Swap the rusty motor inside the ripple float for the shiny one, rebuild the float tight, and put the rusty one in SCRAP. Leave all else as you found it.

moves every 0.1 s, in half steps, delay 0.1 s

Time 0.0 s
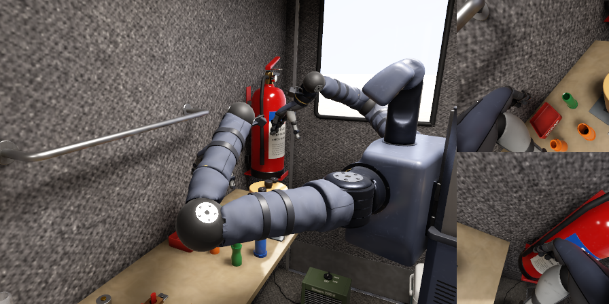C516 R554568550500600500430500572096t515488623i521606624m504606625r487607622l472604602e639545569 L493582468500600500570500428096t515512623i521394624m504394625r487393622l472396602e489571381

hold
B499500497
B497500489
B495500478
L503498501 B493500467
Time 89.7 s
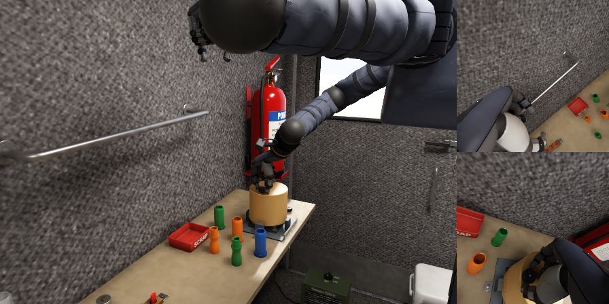C516 R527597488500600499451500587017t515524624i515570626m506543573r490540565l478540558e592534530 L495497429500600500581500442029t515483625i515423626m506456574r490460566l479461560e506486344

R501500497501608497500l501500501e465530415
R501500497499582498500e464504443
R499500498500540500500
R500500500l500499501
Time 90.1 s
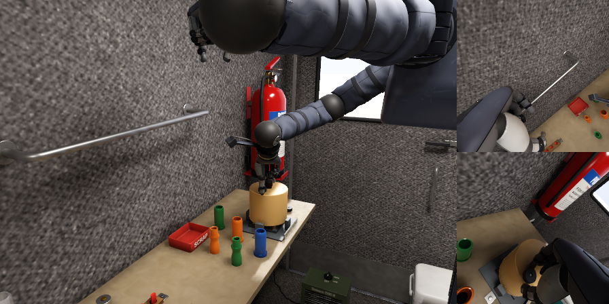C516 R527597488500600500516500599018t515524624i515570626m506543574r490540566l479540559e584539514 L495497429500600500581500442029t515483625i515423626m506456574r490460566l479461560e506486344

hold
hold
Rt500505500i500494500
hold
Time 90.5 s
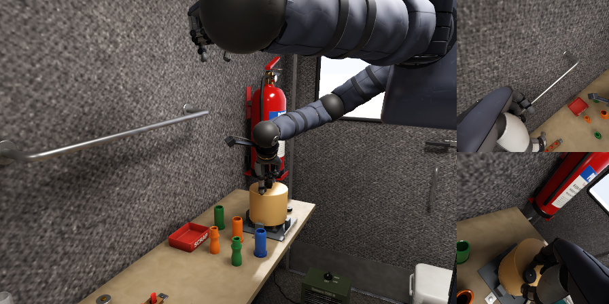C516 R527597488500600500518500598017t515524624i515570626m506543574r490540566l479539559e584539513 L495497429500600500581500442029t515483625i515423626m506456574r490460566l479461560e506486344

Rt500505500i500494500
R500500500500492500500t500502499i500496499
R500500500500454500500t500508498i501490497m500500498r500500498l500500498e506484534
R500500500500412500500t501514496i502484495m500500497r500500497l501500497
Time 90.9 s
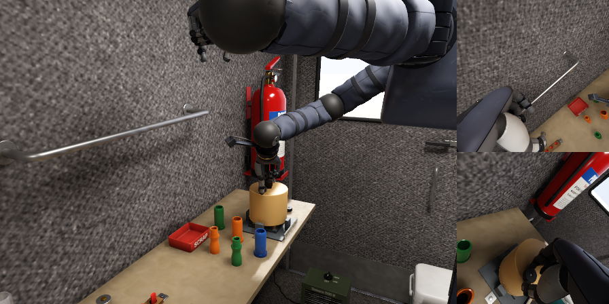C516 R527597488500600500511500599012t515527624i515566626m506543574r490540566l479539559e584539514 L495497429500600500581500442029t515483625i515423626m506456574r490460566l479461560e506486344

R502498499500392500500t501515496m500500497e526458582
R503498501500390500500t501516496i503484495m500500497r500500497l501501497
R503498501500390500500t500515496m500500497r500500497e534444581
R502498499500388500500m500500497l500501498
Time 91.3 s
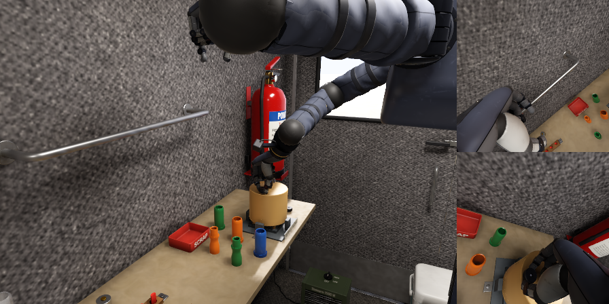C516 R527597488500600500438500578010t517529624i515564625m506543570r490540562l479539556e589531529 L495497429500600500581500442029t515483625i515423626m506456574r490460566l479461560e506486344

R500500500498388501500m500500497r500500497l500500498e539434571
R500500500498390501500
R502498499498390501500m500500497r500501497l500501498e516422545
R502500499497392499500
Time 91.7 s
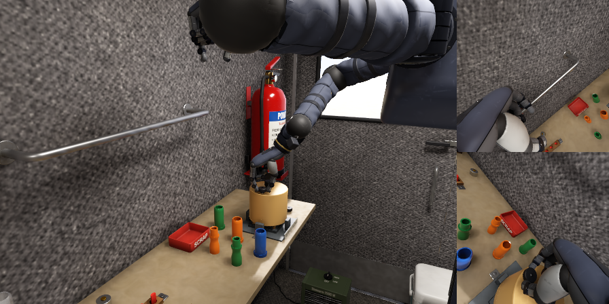C516 R527597488500600501400500506010t516529624i516565625m506543566r490540559l479540553e596517544 L495497429500600500581500442029t515483625i515423626m506456574r490460566l479461560e507486344

R500500500497406499500
R500500500498422501500m500501498r499501498l500501499
R501500497498432501500t500512497i502486496m500501499r500501499
R498498501500454500500t500505499i500494499
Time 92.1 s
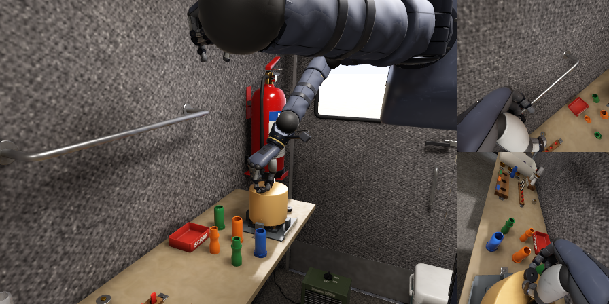C516 R527597488500600500418500443010t515529624i516565626m506544564r490541557l478541552e590497545 L495497430500600500581500442029t515483625i515423626m506456574r490460566l479461560e506486344

Rt501499500i500501500m500499501r500499501l500499501
R499500498497518499500t500498500i500502500r500499501e532538529
R502500499497546499500t500498500i500503500e576592562
R503500503500560500500t500499499i500504500
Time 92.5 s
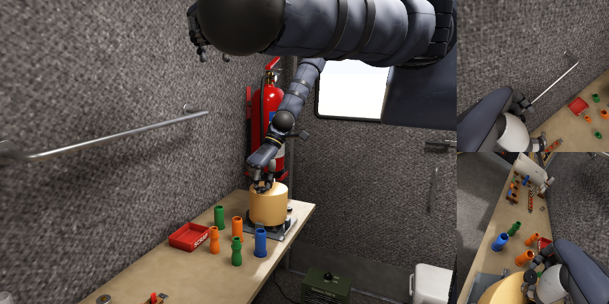C516 R527597487501600499420500440014t516526625i516566626m506543564r490541558l478541552e585491541 L495497429500600500581500442029t515483625i515423626m506456574r490460566l479461560e506486344

R498498505503572501500m500500502r500500502l501500501e569610526
R497500503503590501500t500498500m500500506l500500502e544604499
R496498499501606502500
R497498499501612502500m500500505r500499503e492584454
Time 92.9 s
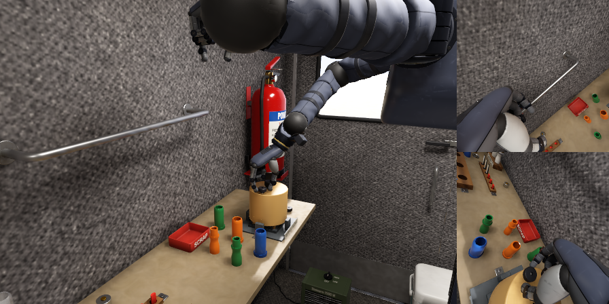C516 R527597488501600500400501495017t516524624i516570626m506543568r490541560l478541554e599514547 L495497430500600500581500442029t515483625i515423626m506456574r490460566l479461560e506486344

R499500498500612500500r500498503l500500502
R499500498500612500500m500500502r500499503l501498504e458564426
R499502498502612499500i499500500m500500502r500500502e451554418
R499500496502612499500m500500502r500500502l501499503e449540414
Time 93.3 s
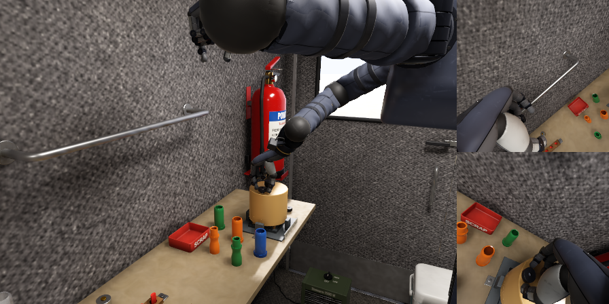C516 R527597488500600499430501571018t515524624i516570626m506543572r490539563l478539557e595530536 L495497430500600500581500442029t515483625i515423626m506456574r490460566l479461560e507486344

R499500496502610499500m500501502r500500502
R499500496502608499500
R501500496502594499500t499505500i500494500r500501502l500500501e460510432
R501500497502552499500
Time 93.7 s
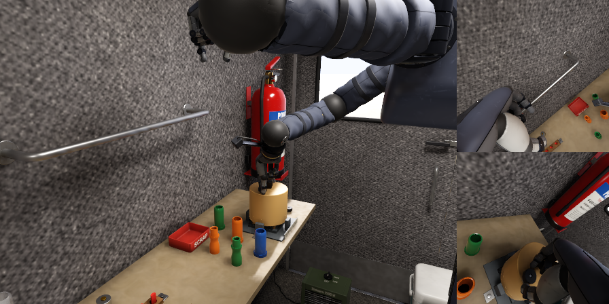C516 R527597488500600499503501600018t515524624i515570626m506544574r490539565l479539559e587539517 L495497429500600500581500442029t515483625i515423626m506456574r490460566l479461560e507486344

Ri500494500
Rt500501500i500497499
R502500499500486500500t501506499i501492498m500500499r500500499l500500499
R500500500500446500500t501513497i502487496m500500497r500500497l500500497e509480542
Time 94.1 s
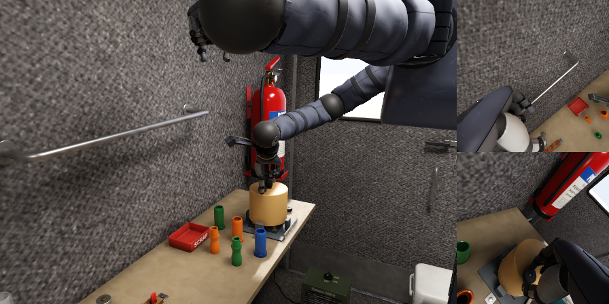C516 R527596488500600500516500599013t515527625i515566626m506544574r490540566l479539560e584539513 L495497429500600500581500442029t515483625i515423626m506456574r490460566l479461560e506486344

R500500500500406500500t501515495i503484495l501500497
R500500500500390500500m500500497r500500497e526454582
R500500500500388500500t501515495i503483495m500500497r500500497l501501497
R500500500499390498500m500500497e536444581
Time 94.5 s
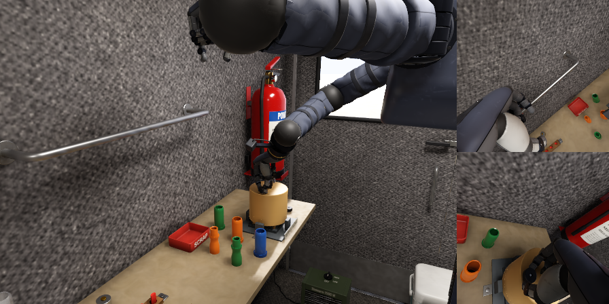C516 R527597488500600501451499587011t515528624i516564625m507544571r491540563l479539557e587532526 L495497429500600500581500442029t515483625i515423626m506456574r490460566l479461560e506486344

R502498499499390498500t501516496i502484495m500500497r500500497l500500498e536438576
R502500499498390501500m500500497r499500497l500500498
R502500499498388501500e531430557
R502500499497388499500m500500497r500501497l500501498
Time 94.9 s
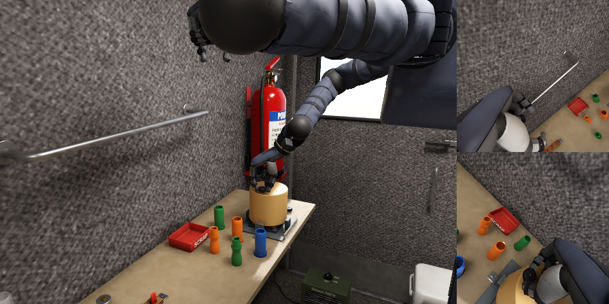C516 R527597488500600501403500523010t515529624i515564625m507544567r490540559l479540553e595520542 L495497429500600500581500442029t515483625i515423626m506456574r490460566l479461560e507486344

R502500499497394499500e483404519
R502500499497410499500
R501502497497424499500t501514496m500501498r499501499l500501499e443406472
R499500498497436499500t501510497i502487496
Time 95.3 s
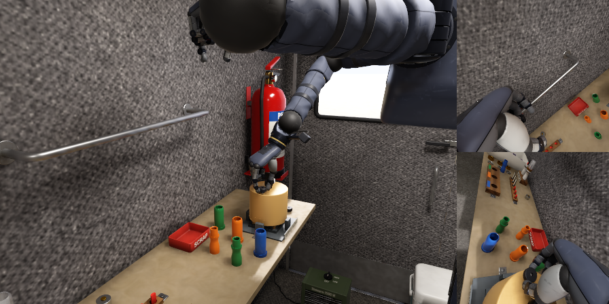C516 R527597488500600500413500451010t515530624i515565626m507544564r491541557l479541552e592500546 L495497430500600500581500442029t515483625i515423626m506456574r490460566l479461560e507486344

R498498501498460501500t501504499i501496499m499500500r500501500
Rt501500500i500501500m500499501r501499500l500499501
R500498500500498500500t500499500i500503500
Rt500497500i500504500
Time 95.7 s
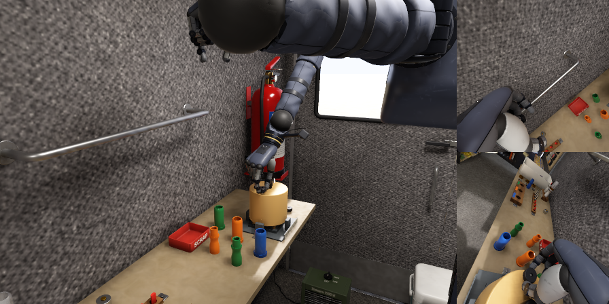C516 R527597488500600500427500432013t515528624i515567626m506544564r491541557l478541552e581486538 L495497429500600500581500442029t515483625i515423626m506456574r490460566l479461560e507486344

R500500500i500503500
hold
Rm500500505r500499502l500500502
Rt500499500m500500506r499501505l500500503
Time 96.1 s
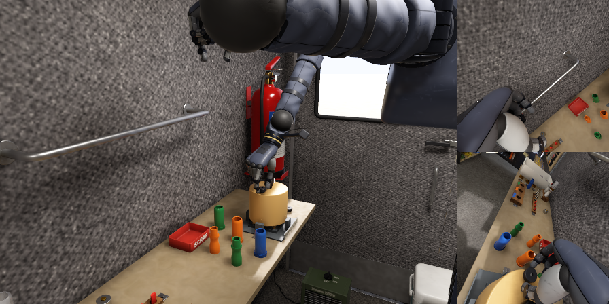C516 R527597488500600500427500431016t515525624i515570626m507544564r491540557l478540552e581486537 L495497429500600500581500442029t515483625i515423626m506456574r490460566l479461560e507486344

R501500497500514500500m500500506r499500505l500499503
R501500497500540500500t500499500m500500502r500499504l501498503e568586558
R503500501500560500500m500500502r500500502l501499503e586612560
R500500506500570500500m499500502r500500502
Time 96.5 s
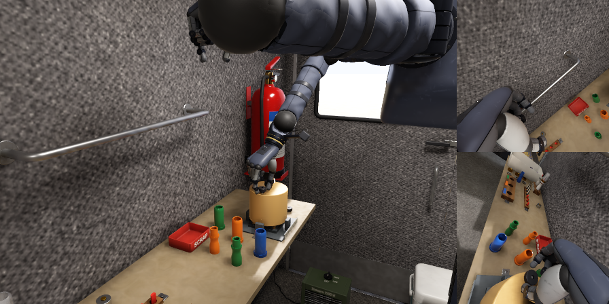C516 R527597487501600500415500447018t515524624i515570626m507544570r490539563l478539556e588494543 L495497429500600500581500442029t515483625i515423626m506456574r490460566l479461560e507486344

R499500503500586500500r500500502
R498500501503604501500m500500502r500500502l500500502e527602481
R498498501503612501500m500500502r500500502
R497498497503612501500e472572442
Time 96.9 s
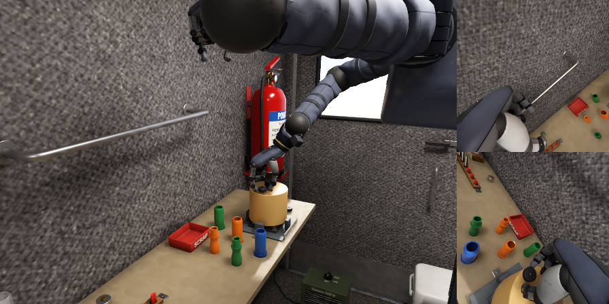C516 R527596488500600500401500512017t515524624i515570626m506543573r490540565l479539559e600518546 L495497430500600500581500442029t515483625i515423626m506456574r490460566l479461560e506486344

R499502496502612499500
R499502498502612499500e455558418
R501502497502610499500e451542418
R501500496502610499500
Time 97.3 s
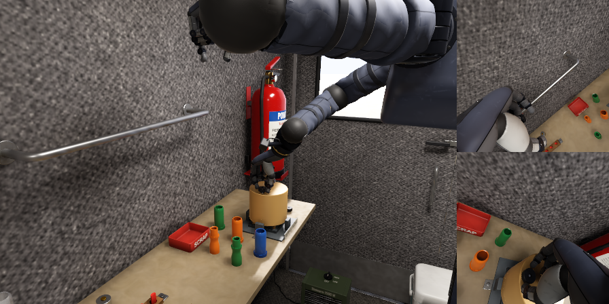C516 R527596489500600499443500582018t515524624i515570626m506543574r490540566l479539559e593532532 L495497429500600500581500442029t515483625i515423626m506456574r490460566l479461560e507486344

R500500494502606499500e462534414
R501500496501598497500t500499500i500496500e461512427
R499500498499562498500i500494500e468494459
R497500499500522500500i500494499
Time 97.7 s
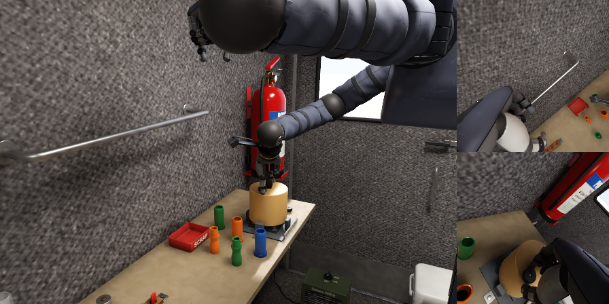C516 R527596488500600500514500599017t515524624i515569626m506543574r490540566l479539559e585539515 L495497429500600500581500442029t515483625i515423626m506456574r490460566l479461560e506486344

Rt500504500
R500498500500496500500t501509499i501493498m500500499r500501498l500501499
R499498498500458500500t501514497i502488496m500500497r500500497l501500497
R499500498500414500500t501514496i502485495l501501497e516470562
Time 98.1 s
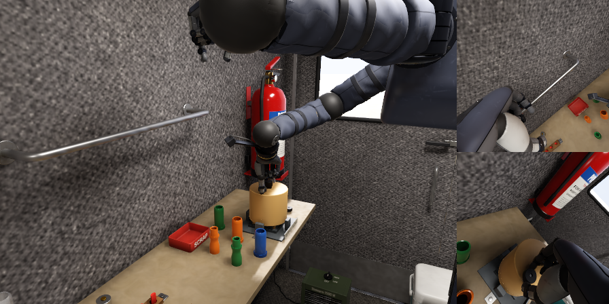C516 R527596488500600500513500599012t515527624i515565625m506543573r490540565l478539559e583538514 L495497430500600500581500442029t515483625i515423626m506456574r490460566l479461560e506486344

R500500500500394500500i502485496m500500497r500500497
R503498501500390500500m500500497r500500497l501500498e528450583
R503498501500388500500t500508498i502491498m500500497r500500497l500500498
R502500499498388501500t500510498i502489497m500500497r500500497l500500498e540442579
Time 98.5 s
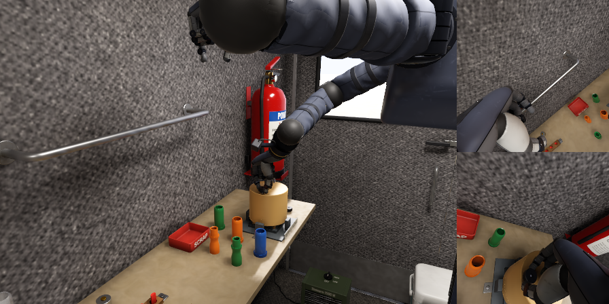C516 R527596488500600501439500580011t516528624i515564625m506543569r490540561l479540555e588530529 L495497429500600500581500442029t515483625i515423626m506456574r490460566l479461560e507486344

R500500500498390501500t499512497i502488496m500500497r500500497l500500498
R502500499498390501500t499514497i502486496m500500497l500501498e533432560
R502500499498388501500m500500497r500501498l500501498
R502500499499390498500e493406526
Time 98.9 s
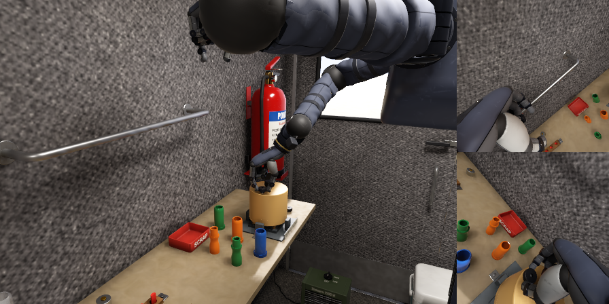C516 R527597488500600501400500509011t516528624i516564625m506543565r491540558l479540553e595517544 L495497429500600500581500442029t515483625i515423626m506456574r490460566l479461560e507486344

R501500502497404499500i502485495m500501498l500501499
R501502502497418499500r499501499l500501499
R500502500498428501500t500510497i502487496
R497498503500454500500t500504499i501495499r500501500
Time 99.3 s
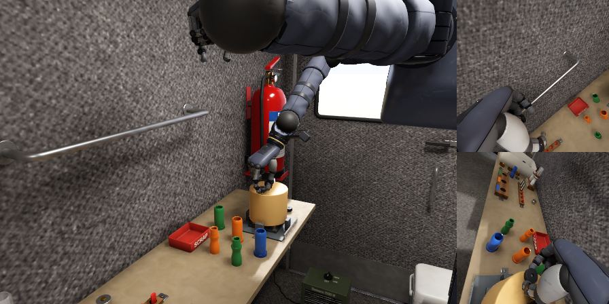C516 R527597487500600500418500443011t515529624i515564625m506544563r490541557l478542551e589496545 L495497429500600500581500442029t515483625i515423626m506456574r490460566l479461560e507486344

Rt501500500i500501500m500499501r501499501l500499501
R498500501500518500500t500499500i500503500e533540531 Le500498500
R500500500498548501500t500498500i500504500e579596565
R501500504500562500500t500499499
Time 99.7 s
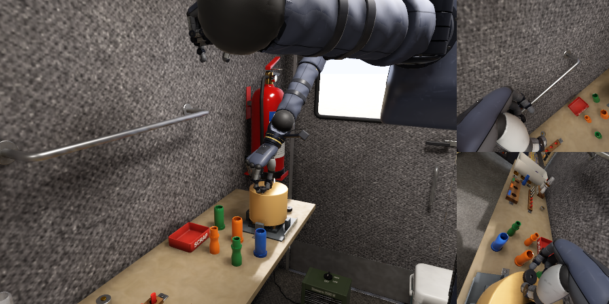C516 R527597487500600500420500440014t516525624i516566625m506544564r491540558l478541552e584490541 L495497429500600500581500442029t515483625i515423626m506456574r490460566l479461560e507486344

R499500504500574500500t500499500m500500501r500500501e567610525
R498500501500594500500t500499500i500501500m500500505r499499502l500500502
R495498498503608501500m500500506e516598473
R497498499503612501500m500500505r500500502
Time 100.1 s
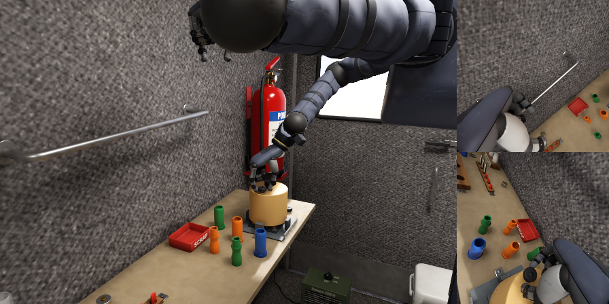C516 R527597488501600499400501498017t515524624i516569625m506543567r490540559l478541553e599514547 L495497430500600500581500442029t515483625i515423626m506456574r490460566l479461560e507486344

R497500499501612502500m500500504r500500502l500500502e467568438
R499502498500612500500r500501504l501498503
R499500498502612499500m500500502l501498503e451550418
R501500496502612499500m500500502r500501503l501499503e449540414
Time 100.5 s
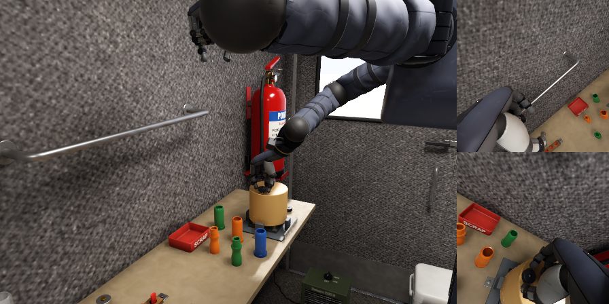C516 R527596488500600499431501573017t515524624i516569625m506543572r490540562l478539556e595530535 L495497430500600500581500442029t515483625i515423626m506456574r490460566l479461560e507486344

R498500494502610499500m500500502r500500502
R499500496502610499500r500500502l500500502e463536411
R501500497501590497500e465510434
R501500497502546499500
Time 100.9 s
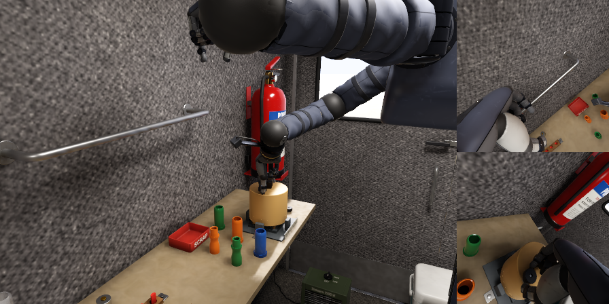C516 R527596488500600500506500600017t515524624i516569625m507543574r490540565l479539559e586539517 L495497429500600500581500442029t515483625i515423626m506456574r490460566l479461560e506486344

hold
R500500500500500500500
hold
Rt499504500i499496500
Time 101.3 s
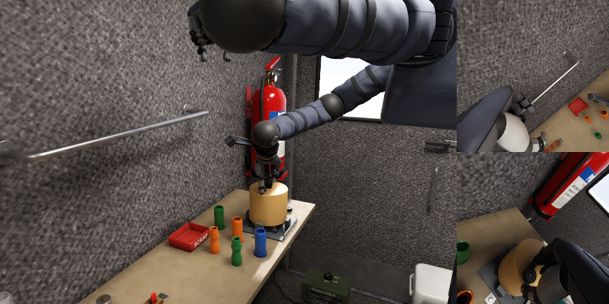C516 R527596488500600500518500598017t515524624i516569625m507543574r490540566l479539559e583538513 L495497429500600500581500442029t515483625i515423626m506456574r490460566l479461560e507486344

R500500500
Rt500504500i500495500
Rt500501500i500498500
R500500500500480500500t501505499i501494499
